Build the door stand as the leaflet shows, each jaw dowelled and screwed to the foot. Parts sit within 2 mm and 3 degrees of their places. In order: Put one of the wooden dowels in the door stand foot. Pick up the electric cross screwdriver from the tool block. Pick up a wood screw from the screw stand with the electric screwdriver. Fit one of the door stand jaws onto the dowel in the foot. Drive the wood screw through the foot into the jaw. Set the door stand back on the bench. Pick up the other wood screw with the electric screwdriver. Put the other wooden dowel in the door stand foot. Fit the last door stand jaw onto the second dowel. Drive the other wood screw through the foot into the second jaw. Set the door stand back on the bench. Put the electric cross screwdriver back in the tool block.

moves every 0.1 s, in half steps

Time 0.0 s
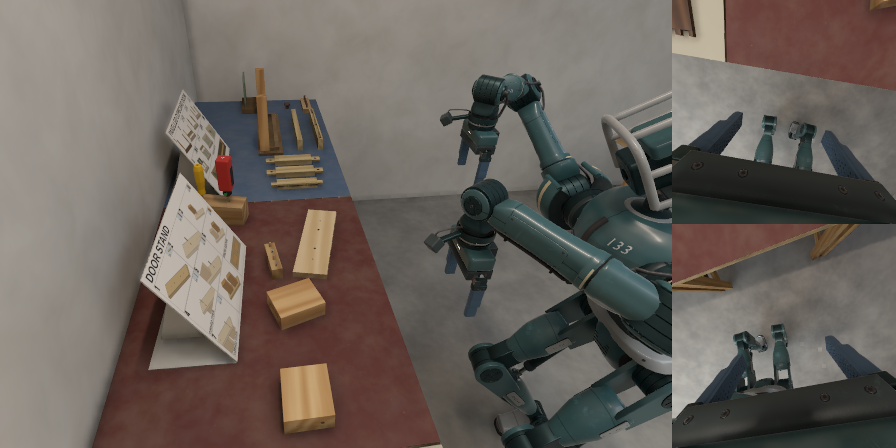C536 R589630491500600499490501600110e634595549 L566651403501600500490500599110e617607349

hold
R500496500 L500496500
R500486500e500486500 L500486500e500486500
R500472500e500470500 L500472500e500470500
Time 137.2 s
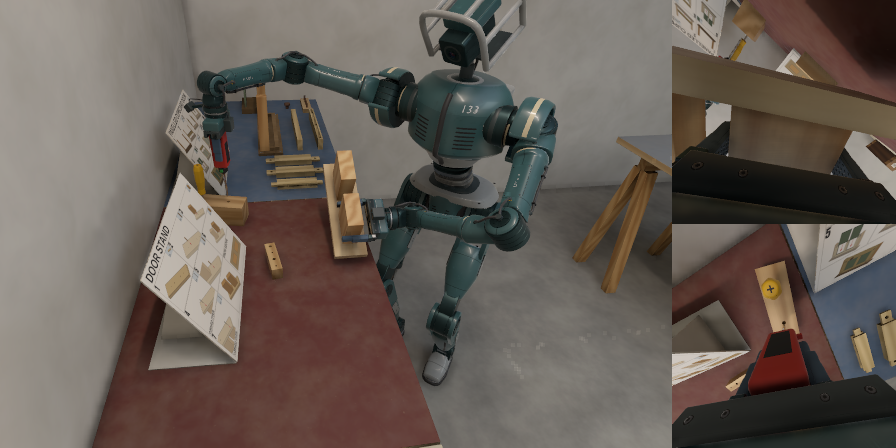C536 R418647539500600500508500600042e469595595 L507676498401500484515543411100e606646454

L497518499456500494500
L498520501458500493500
L499526498463500495500
L499530503472500494500
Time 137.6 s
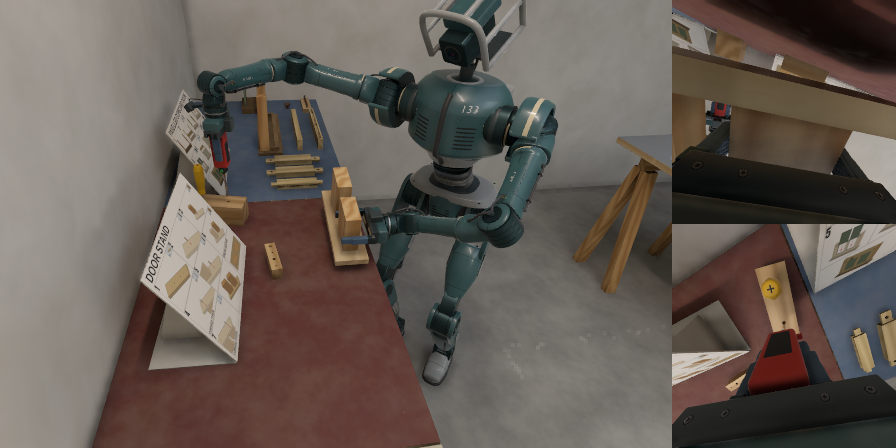C536 R418647539500600500508500600042e469595595 L507682498401500484516511402100e602645455

L500532500483500498500
L500530500492500497500e490508512
L503528501
L501522502503500501500
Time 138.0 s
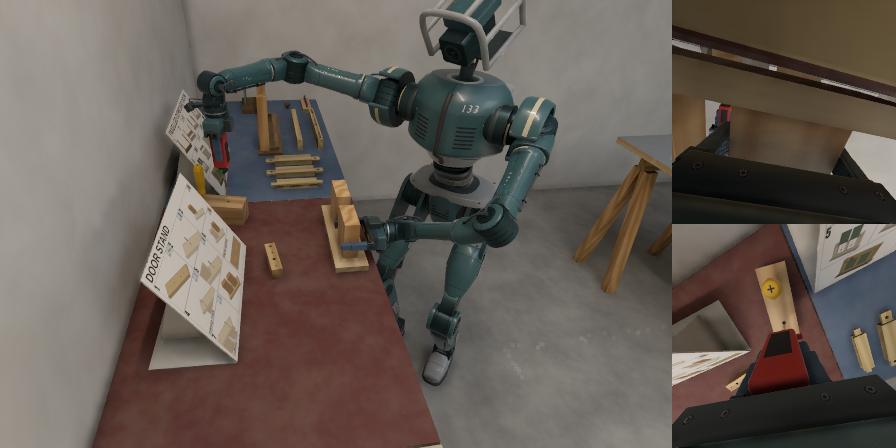C536 R418647539500600500508500600042e469595595 L507688498401500484516502401100e600646458

L501514502
L500508500
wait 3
L502504499507500501500
L502500499
hold
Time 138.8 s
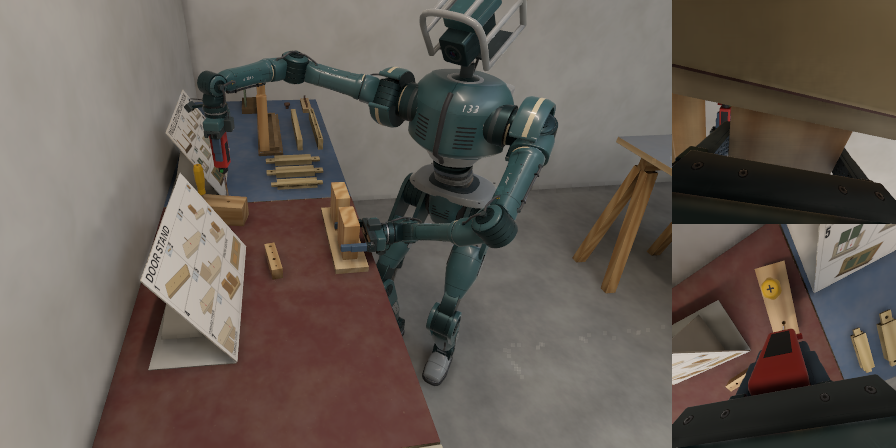C536 R418647539500600500508500600042e469595595 L507689499401500484516500401100e600648459

L500502500500500500510
hold
hold
hold
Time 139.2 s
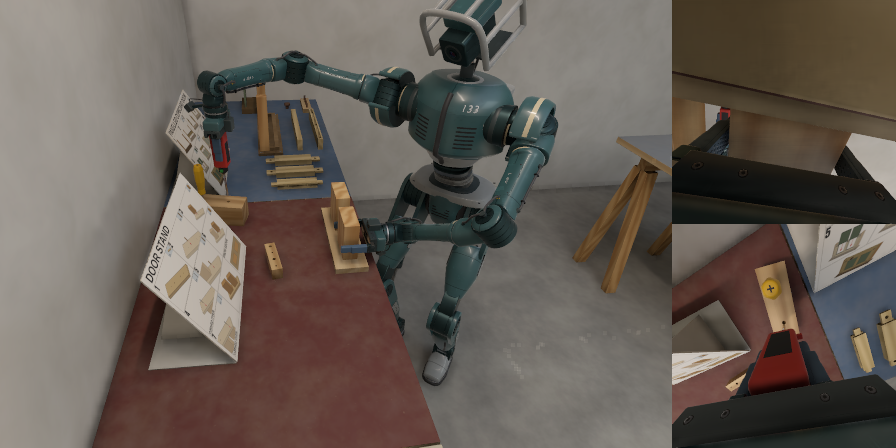C536 R418647539500600500508500600042e469595595 L507689498401500483517500401110e600648459

hold
hold
R502504499
R502510499501498502500
R500514500
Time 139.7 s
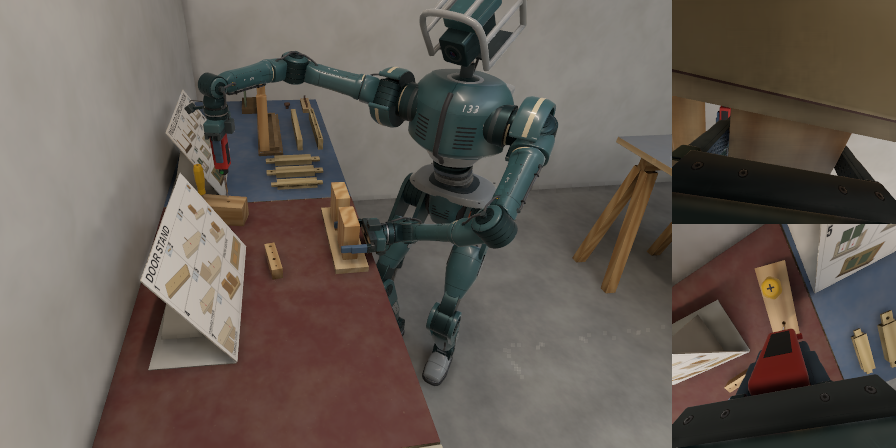C536 R418649539500600500508500600042e469596595 L507689499401500483517500401110e600648459

R500514500
R500514500
R501512502
R501512502
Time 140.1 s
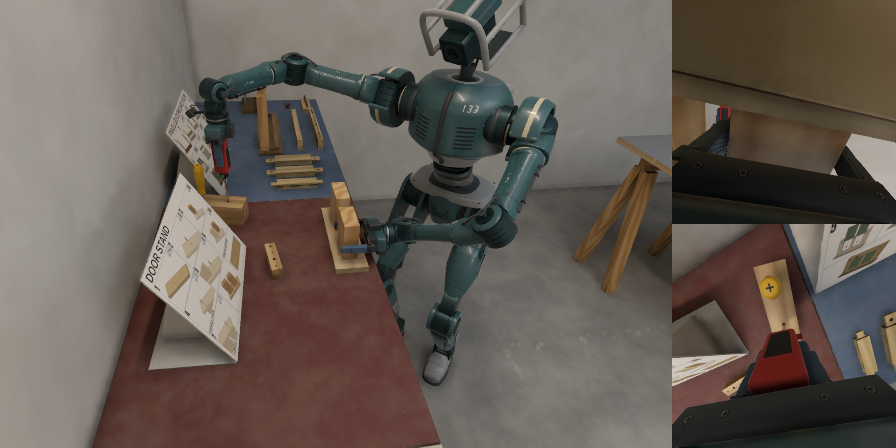C536 R418652539500600500508500600042e468597595 L507690499401500483517500401110e600648459

R500510500
R500506500
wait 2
R500498500
hold
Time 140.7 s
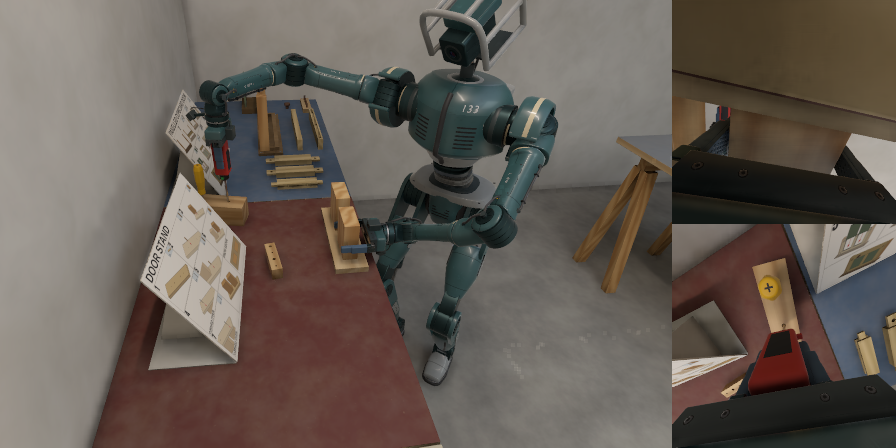C536 R418654539500600500508500600042e468597596 L507690498401500483517500401110e600648459

hold
R500508500
R500520500
R500536500
R502544499
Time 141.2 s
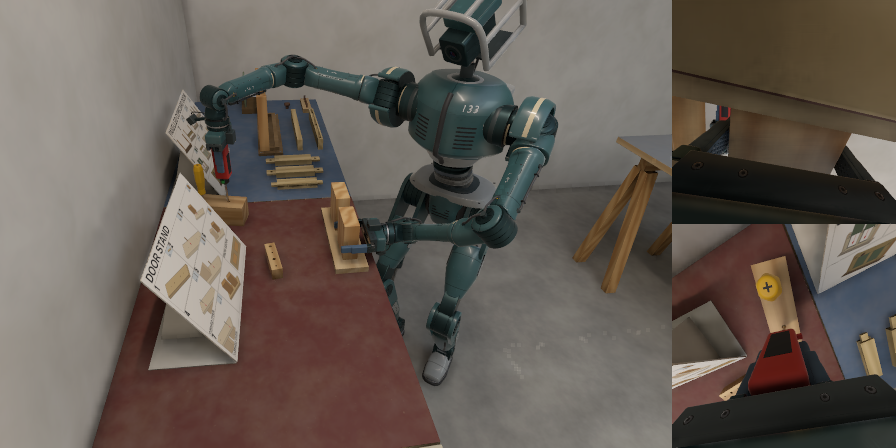C536 R418658539500600500508500600042e468599595 L507689499401500483517500401110e600648459

R500546500
R500540500
R500528500
R500520500500498500522
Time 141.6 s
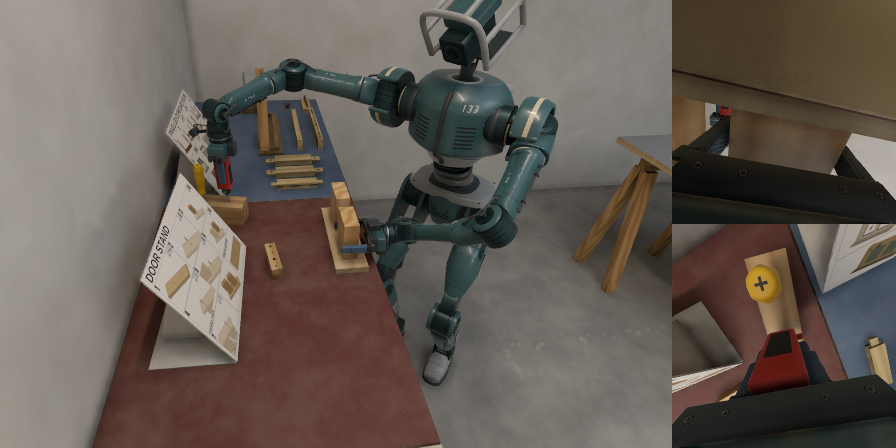C536 R418667539500600500508500600042e467601595 L507689499401500483517500401110e600648459

R500510500
hold
hold
hold
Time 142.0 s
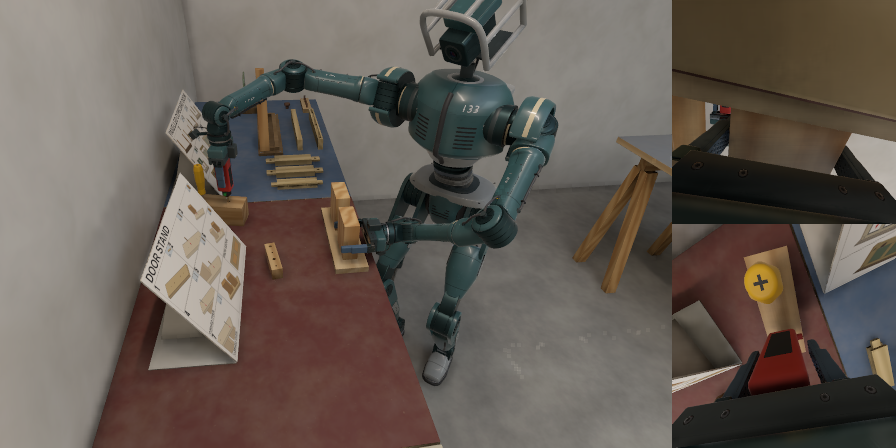C536 R418668539500600500507500600064e467602595 L507689499401500483517500401110e600648459

hold
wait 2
R500488500 L503488501
R500472500 L507474501
R500448500 L512452501
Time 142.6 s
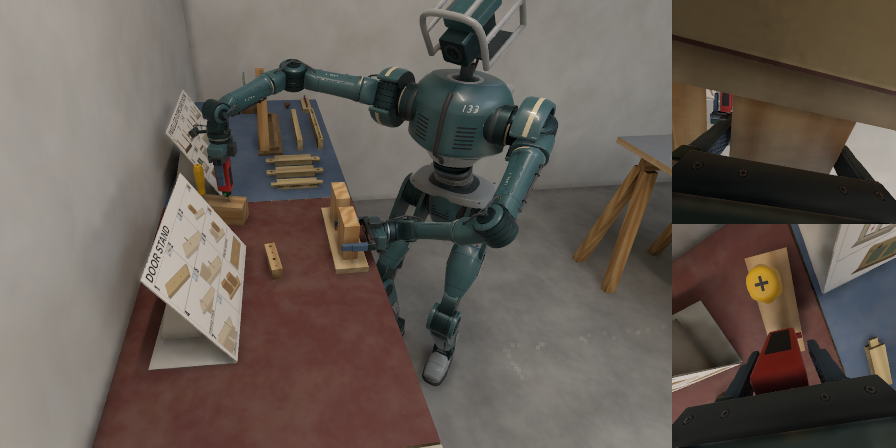C536 R418666539500600500507500600064e468601595 L507687499401500484516500401110e601646458

R500428500 L517436502e508464476
R500408500 L527422504e512456471
R499396498500502500500 L540420506e518456470
R497396499 L558434508e530468471
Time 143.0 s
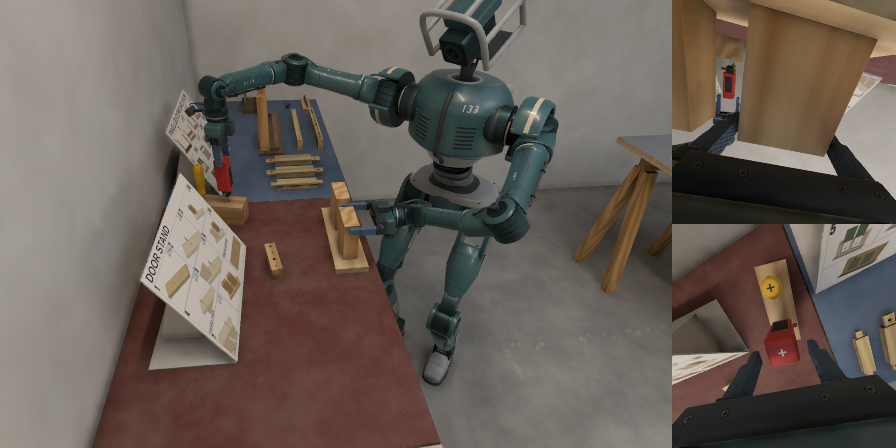C536 R418648539500600500507500600064e468596595 L513672500401501483517500401110e603638452

R500404500 L575452510e539482475
R500422500 L583474511e541496483
R500444500 L580490510501500502500e540502486
R500472500 L563500508e535512493
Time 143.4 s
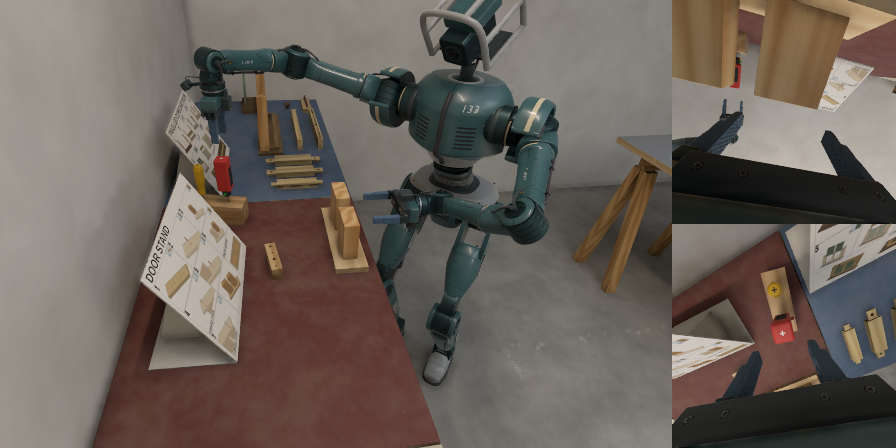C536 R418631539500600500507500600064e469590592 L529665502401501484516501401110e612636447

R500490500 L541502505e532518497
L520502503e521516500
Le510510502
hold
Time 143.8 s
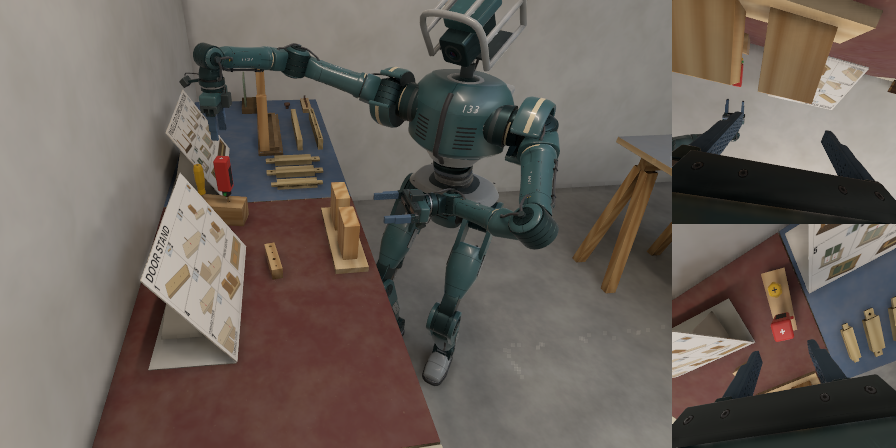C536 R418629539500600500507500600064e469590592 L535665502401500484516501401110e616638447

hold
hold
hold
hold
